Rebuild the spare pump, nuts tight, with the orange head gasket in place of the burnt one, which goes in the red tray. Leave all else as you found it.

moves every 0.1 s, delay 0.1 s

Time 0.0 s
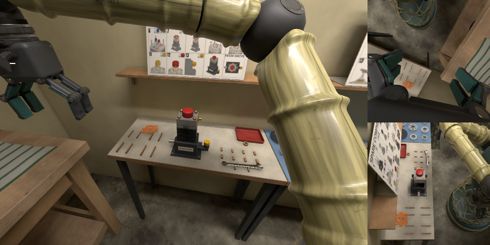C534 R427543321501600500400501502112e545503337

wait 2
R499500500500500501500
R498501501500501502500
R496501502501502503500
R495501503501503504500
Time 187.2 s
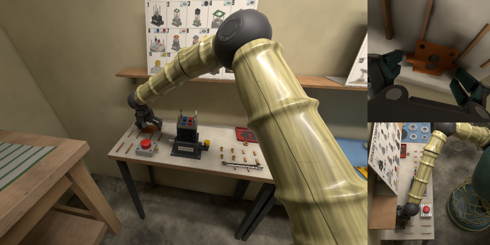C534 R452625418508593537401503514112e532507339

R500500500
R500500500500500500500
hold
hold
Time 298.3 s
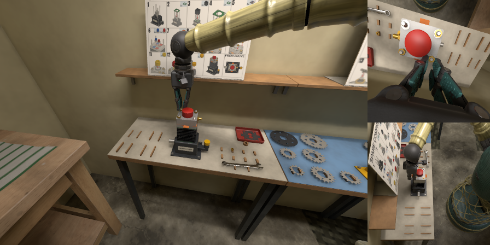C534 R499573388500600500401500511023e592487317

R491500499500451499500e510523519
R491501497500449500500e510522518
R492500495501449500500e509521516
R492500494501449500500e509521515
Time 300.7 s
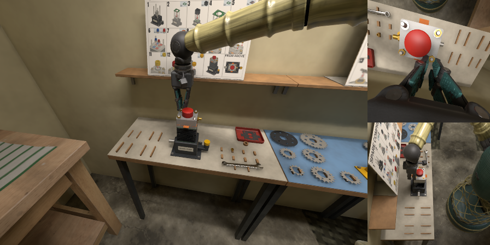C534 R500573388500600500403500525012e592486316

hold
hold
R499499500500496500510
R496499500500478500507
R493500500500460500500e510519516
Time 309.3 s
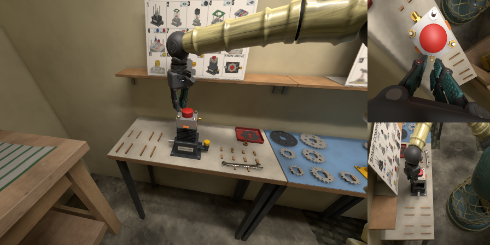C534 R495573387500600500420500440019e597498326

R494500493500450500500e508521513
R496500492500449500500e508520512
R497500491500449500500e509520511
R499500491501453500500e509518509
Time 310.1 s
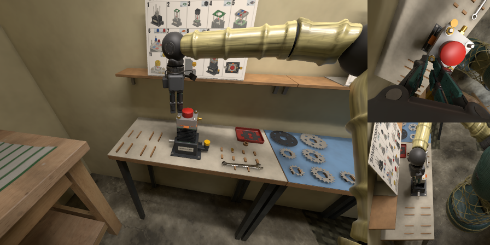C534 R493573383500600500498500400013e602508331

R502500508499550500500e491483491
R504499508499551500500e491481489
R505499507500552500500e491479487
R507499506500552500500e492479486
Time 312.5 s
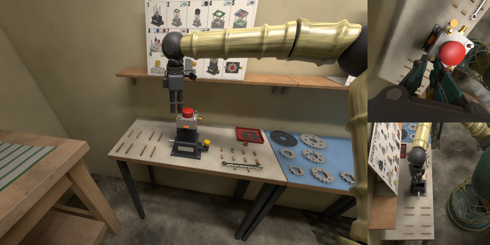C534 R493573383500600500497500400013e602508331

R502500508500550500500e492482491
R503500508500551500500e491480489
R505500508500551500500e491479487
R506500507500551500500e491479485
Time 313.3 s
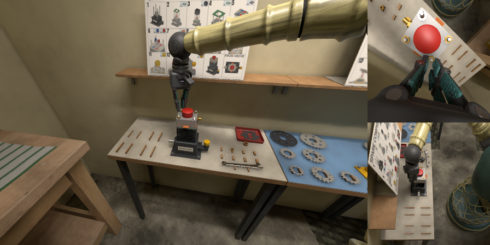C534 R498573388499600500400499499012e595491320

R505499500500529499500e492486489
R501499500500506499510e497496497
R496499501500480499507
R492499501500460500500e507518515
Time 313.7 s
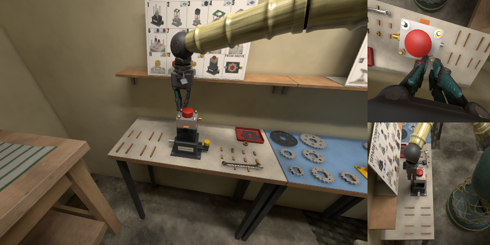C534 R499573388500600500401500511023e594489318

R491501499500451500500e510524518
R492501497501449500500e509523517
R492500495501449500500e509521516
R492499494501450500500e508520515
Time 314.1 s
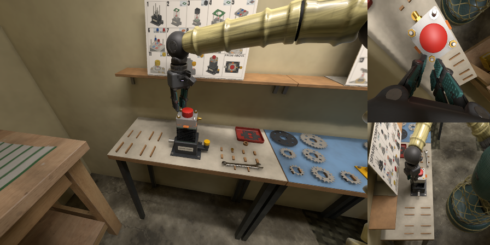C534 R495573387500600500420500440020e598499326

R494500493500450500500e507520513
R496501492500449499500e507520512
R497500491500449500500e509520511
R498500491500453500500e509518509
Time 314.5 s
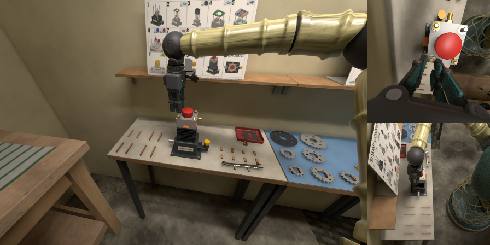C534 R493573384500600500484500401019e601507331

R499501494500471500500e505511506
R499500498500494500481e501502501
R501500504500520500500
R501500508500540500500e493485492
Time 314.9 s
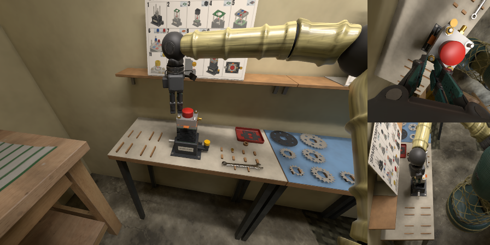C534 R493573383500600500497500400013e602508332

R502500508500550500500e492483491
R504500508500552500500e492480489
R505500507500551500500e491479487
R507500506500551500500e491479486
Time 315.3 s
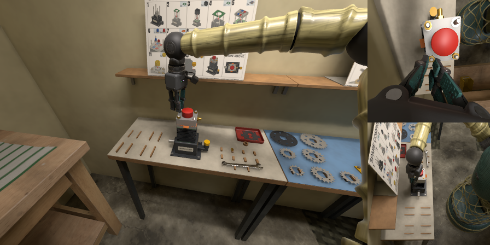C534 R494573387499600500429500429012e599501327

R508499505499551500500e491479485
R508499504499551499500e490478484
R509499502500551499500e490477483
R508499500500547499500e490477482
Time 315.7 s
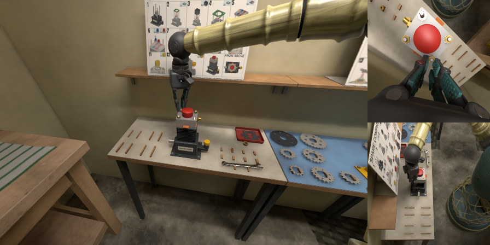C534 R498573388499600500400499499012e595492320

R505499500500529499500e492485488
R502499500500510499500
hold
hold
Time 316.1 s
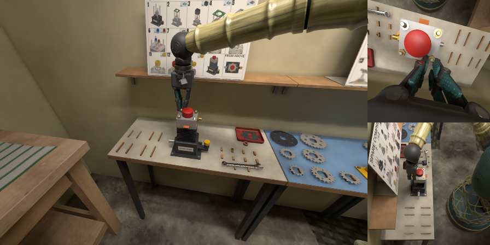C534 R500573388500600500403500525012e593488317

hold
R499499500500496500510
R496499501500479500507
R492499500500460500500e508518515
R491501499501450500500e510523519
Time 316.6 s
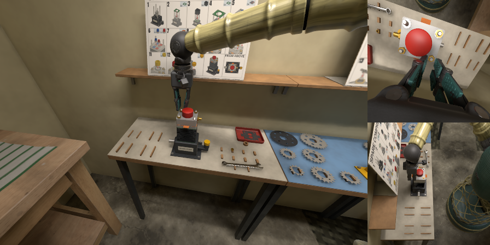C534 R498573388500600500400500503019e595492321

R491501497501449500500e509523517
R492500495500449499500e507521516
R492500494500450499500e507521514
R494500493500450500500e508520513
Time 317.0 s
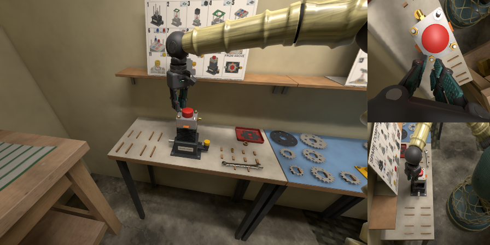C534 R495573387500600500426500433019e598501328

R496501491500449500500e509520512
R497500491500449500500e509519511
R498500491500453500500e508518509
R499500495500471500500e505511505
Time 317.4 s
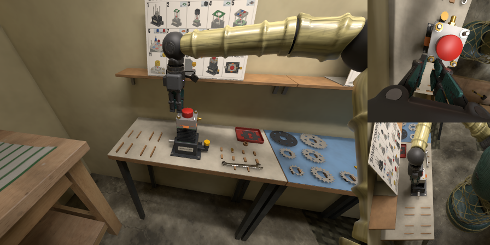C534 R493573383500600500493500400019e602509332

R500500498500493500481e502503501
R501500504500520500500
R501500508500541500500e493485492
R502500508500550500500e492482491
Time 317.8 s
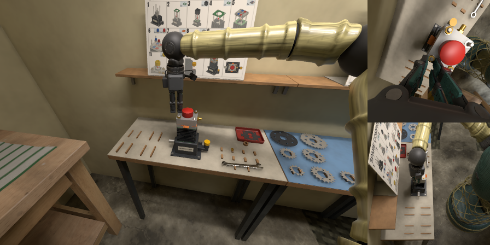C534 R493573383500600500489500401013e601507331

R504500508500552500500e492480489
R505500507500552500500e492479487
R507500506500551500500e491479486
R508499505500551500500e492478484
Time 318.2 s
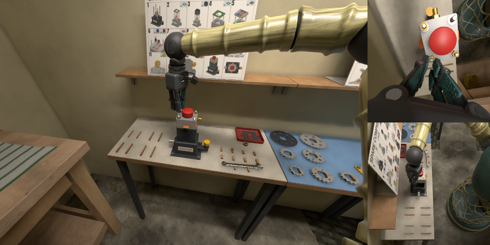C534 R495573387500600500423500436012e598499326

R508499503499551499500e491478484
R509499502499551499500e490477483
R508499500500547499500e490478482
R505499500500529499500e493486488
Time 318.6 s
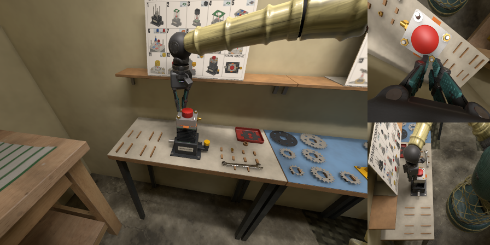C534 R499574388499600500400499508012e595490319

R501499500500507499510
R496499501500480499507
R492499500500459500500e507518515
R491500499500450500500e510523518
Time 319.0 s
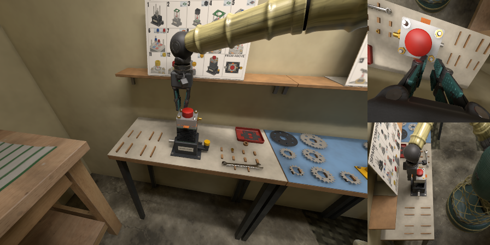C534 R498573388500600500400500503022e595492321

R492501498501449500500e509523518
R492500495501450500500e508521516
R492500493500449499500e507520514
R494500493500449499500e506520513
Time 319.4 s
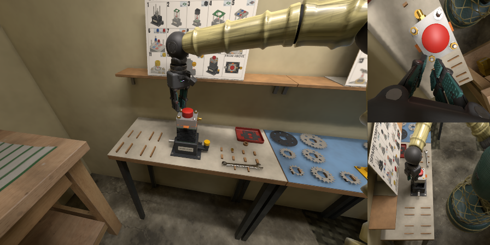C534 R495573387500600500426500433020e599501328

R495500492500450500500e508520512
R497500491500450500500e509520511
R499500491500453500500e509518509
R499501494500470500500e505511505
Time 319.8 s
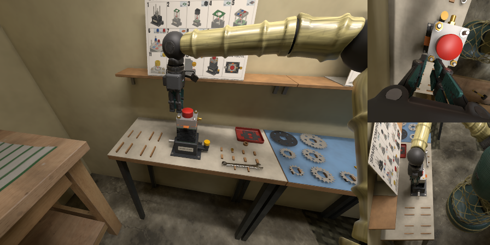C534 R493573383500600500493500400019e602510332

R499500499500493500481e501503501
R501500504500520500500
R501500508500541500500e494485492
R502500508500550500500e493482491
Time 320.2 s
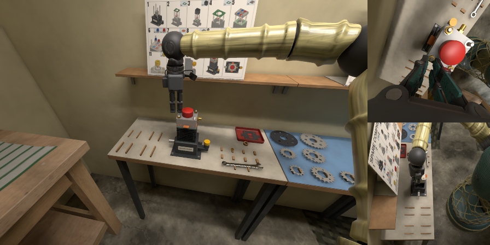C534 R493573383500600500489500401013e601507331

R504500508500551500500e492480489
R506500507500551500500e492479487
R507500506500551500500e492479486
R508500505499552500500e492478485
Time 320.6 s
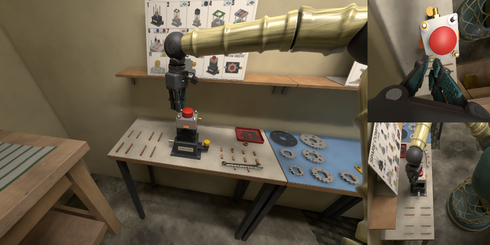C534 R495573387499600500423500436012e598499326

R509500503499551499500e491478484
R509500501500551499500e490477482
R509499500500547499500e490478482
R505499499500529499500
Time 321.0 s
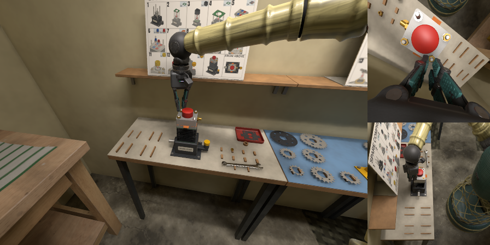C534 R499573388499600500400499508012e595490319

R502499500500510499510
R500499500500502499507
hold
hold
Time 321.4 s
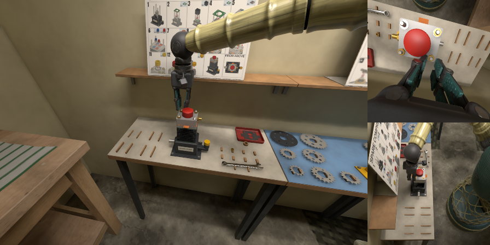C534 R500573388500600500403500525020e594488317

R500500499500496500500
R497500499500483500500
R495500498500469500500e508515512
R494500499500462500500e509519515
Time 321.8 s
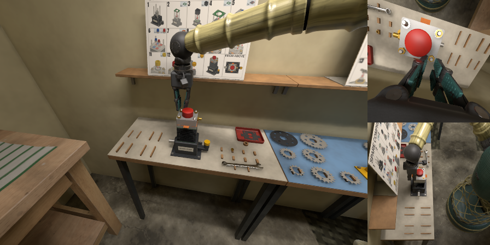C534 R499573388500600500400500508019e595491320

R494500499500461500500e507518514
R493500498500462500500e506517513
R494500497500465500500e505515511
R497500498500478500500e503509507
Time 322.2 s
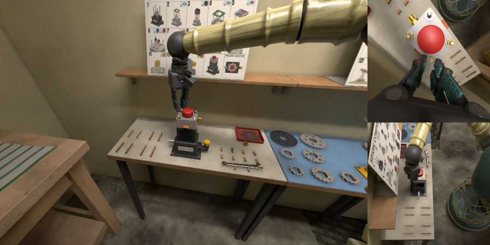C534 R496573387500600500412500453019e598498325

R499500499500492500481
hold
hold
hold
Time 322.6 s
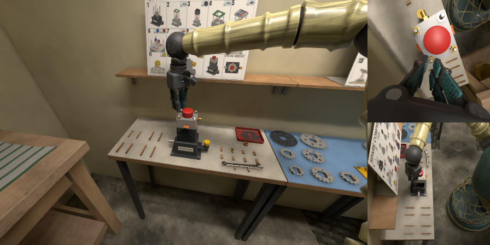C534 R495573387500600500419500441013e599499326

R500500500500503500500
R502500501500515500500
R504500502500528500500e495489492
R505500502500534499500e494487490
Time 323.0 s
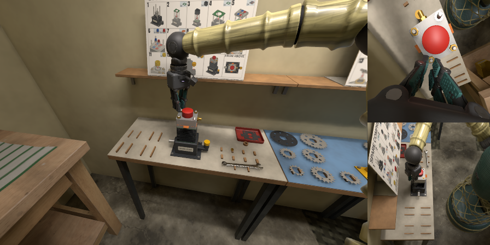C534 R496573387499600500411499455012e598497324

R505500502500535499500e493485489
R506500501500535499500e493484488
R505500500500533500500e493484488
R503500500500521500500e495490492
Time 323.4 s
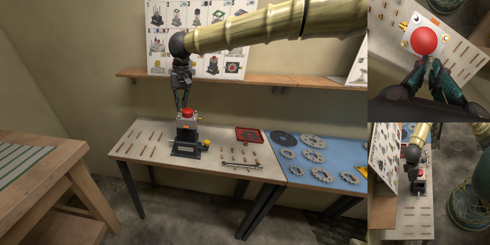C534 R498573388500600500400500505012e595490319

hold
hold
R500499500
hold
hold
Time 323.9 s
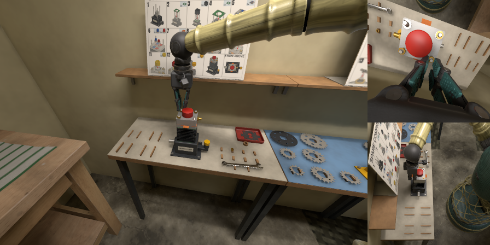C534 R499573388500600500401500517013e595489318

R499499502500501500510
R499499503500501500509
R498500503
R499501501
hold
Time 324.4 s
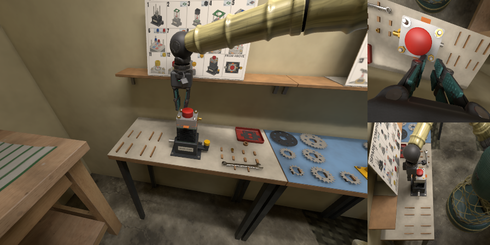C534 R499573389500600500402500518022e594490319

hold
R500489499
R502478498500499500505
R515475489500494500500e517496487
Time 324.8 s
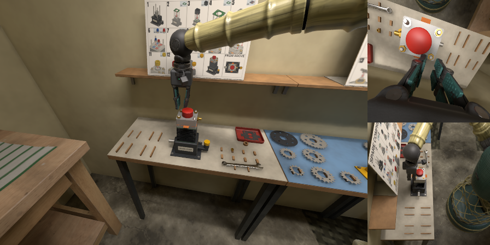C534 R499569388500600500402500517023e594488317

R530480480500488500500e535500482
R542487475500485500500e545504478
R544494474500483500505e548508478
R544506477500481499500e548515481
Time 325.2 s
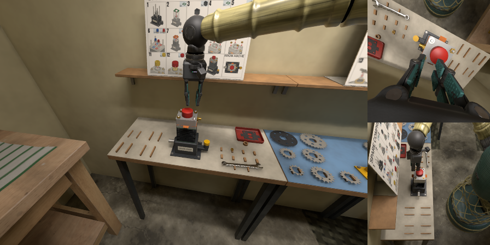C534 R515563379499600501400499496032e612489308

R545518481500481499500e546520485
R544528486499481499500e543525489
R541533489499481499506e540527492
R537536492500482499500e536528493
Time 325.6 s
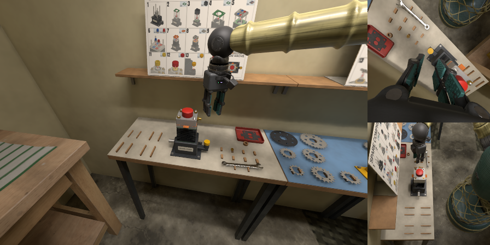C534 R534573372500600500405500468038e631500303

R535538494500483500500e533529494
R535540495500483500500e531530494
R535541496500483499504e529530493
R534541496500484499500e528530492
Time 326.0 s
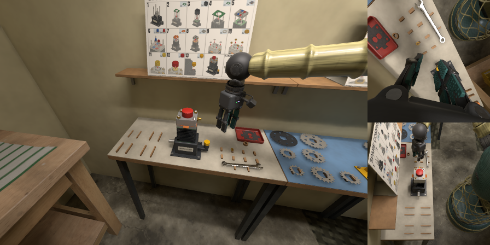C534 R549591369500600500417500444042e645513299

R533541496500484499500e526530491
R531540497500485500500e524529491
R527539497500487500500e521527492
R517533498500491499500e512519498
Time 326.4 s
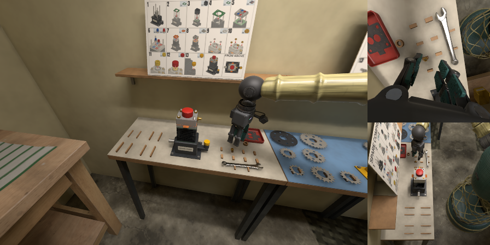C534 R563608368499600500432500427042e656526296

R506524499
R500512500
hold
hold
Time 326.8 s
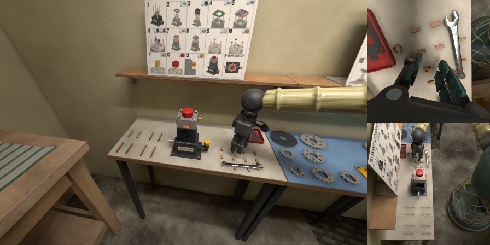C534 R564615368500600500434500425042e657529297

hold
R499500500
hold
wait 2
R499507500500500500479
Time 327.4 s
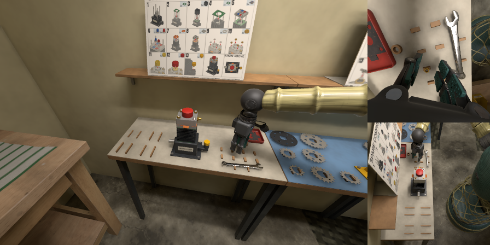C534 R564615368500600500434500425042e657528297

R498514500
R498515500
R499512500
R500507500
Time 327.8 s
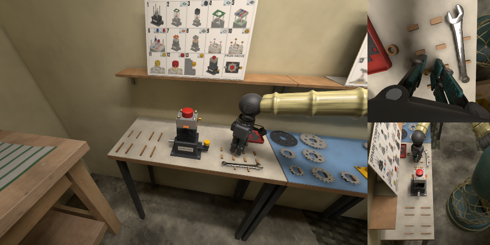C534 R564621368500600500434500425021e656530298

hold
hold
R500500500500499501479
hold
hold
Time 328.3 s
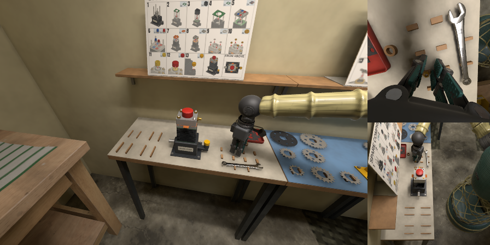C534 R564621368500600500435500424014e657530298

hold
hold
hold
R499490499
R498479499e500495496
